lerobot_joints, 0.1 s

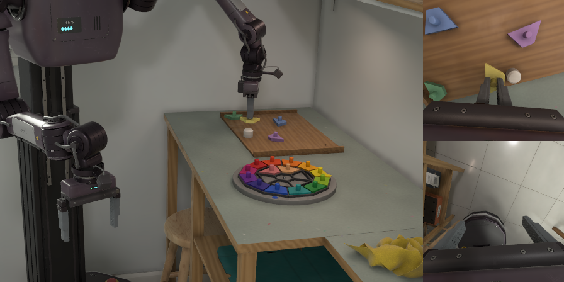R joints 7 -4 -1 92 -24 -100 25, 480 -168 811, 0 0 -100, 0 -100 0, 110. L joints 54 119 -107 98 -39 11 -65, 109 629 852, 0 0 -100, 70 -72 0, 12. Torso joints 777. Base. Camera 1632 -748 1465, -74 59 -33, 61 79 3
{"right_j1.pos": 7.1, "right_j2.pos": -4.0, "right_j3.pos": -0.6, "right_j4.pos": 91.8, "right_j5.pos": -23.7, "right_j6.pos": -99.7, "right_j7.pos": 24.5, "right_grip.pos": 100, "left_j1.pos": 54.4, "left_j2.pos": 119.2, "left_j3.pos": -107.3, "left_j4.pos": 97.6, "left_j5.pos": -39.3, "left_j6.pos": 10.6, "left_j7.pos": -65.4, "left_grip.pos": 11, "t1.pos": 776.7, "forward.pos": 0.0, "left.pos": 0.0, "turn_left.pos": 0.0}

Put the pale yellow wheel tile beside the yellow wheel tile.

{"right_j1.pos": 7.2, "right_j2.pos": -4.0, "right_j3.pos": -0.7, "right_j4.pos": 91.6, "right_j5.pos": -23.6, "right_j6.pos": -99.7, "right_j7.pos": 24.6, "right_grip.pos": 100, "left_j1.pos": 52.0, "left_j2.pos": 116.5, "left_j3.pos": -99.8, "left_j4.pos": 100.3, "left_j5.pos": -43.5, "left_j6.pos": 8.5, "left_j7.pos": -68.8, "left_grip.pos": 0, "t1.pos": 776.7, "forward.pos": 0.0, "left.pos": -0.1, "turn_left.pos": 0.0}
